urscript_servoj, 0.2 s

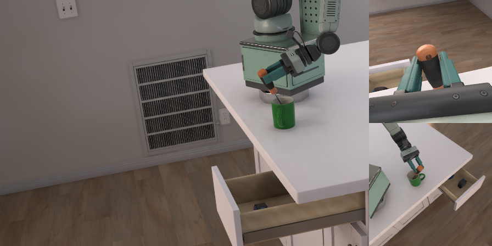R joints -86 49 -18 124 120 -59 159, 286 200 379, 72 -57 -39, -58 -81 10, 34. Camera 1472 1417 907, -53 -77 -36, -79 60 -13
servoj([-1.5007, 0.8619, -0.3072, 2.1674, 2.0958, -1.0271, 2.7769])
rq_move(163)

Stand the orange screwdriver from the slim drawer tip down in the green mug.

servoj([-1.5076, 0.9171, -0.2898, 2.1535, 2.1040, -1.0110, 2.8174])
rq_move(255)
